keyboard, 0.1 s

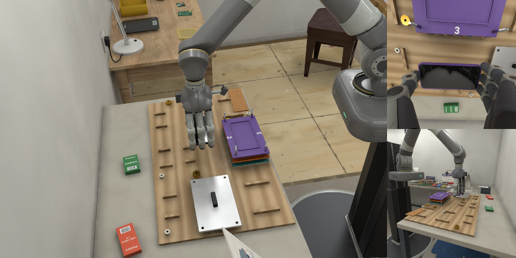R -43 848 999, -1 100 -1, 14 -1 -99, 136, tips 0 -83 175, 30 74 178, 0 76 178, -30 74 178. Base. Camera 966, -4 65 76, 100 7 0

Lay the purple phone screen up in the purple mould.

> d22 r7 w2 x15
